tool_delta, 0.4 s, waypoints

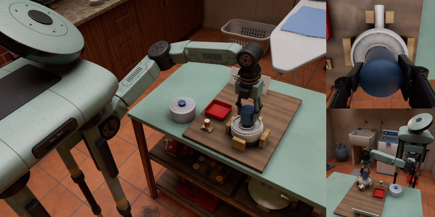R 253 716 755, 6 100 -6, 79 -9 -60, 54. Camera 1696, -7 66 75, 99 10 0

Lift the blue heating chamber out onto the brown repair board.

R493541455510501500488
